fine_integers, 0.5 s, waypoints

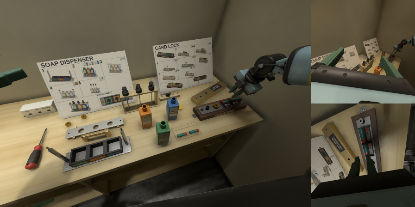R 596 -486 123, 29 5 -96, -94 -15 -29, 19. L 474 284 421, 76 -65 -7, -65 -75 -14, 110. Base. Head -8 47. Camera 183 -11 553, 68 -10 -73, -14 -99 0
59565,-48584,12286,-22044,18821,-2703,1924,47409,28356,42114,18729,-8407,18413,11000,0,0,0,-1445,8195

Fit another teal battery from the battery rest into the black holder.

59551,-48507,12888,-22067,18845,-2638,1924,47427,28355,42108,18740,-8404,18405,11000,-119,-13,175,-1449,8194
